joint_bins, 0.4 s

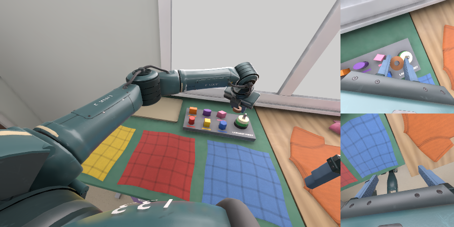R joints 106 69 -89 131 -76 98 -117, 328 -257 965, 0 0 -100, 0 -100 0, 110. L joints 87 3 -86 62 -113 68 39, 629 -59 903, 46 -19 -87, -39 -92 -1, 34. Torso joints 318. Base. Head 24 41. Camera 106 35 1253, 69 31 -66, 41 -91 0

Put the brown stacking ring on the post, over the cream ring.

128 128 128 128 128 128 128 255 127 101 129 91 130 122 117 0 128 128 128 128 128 128
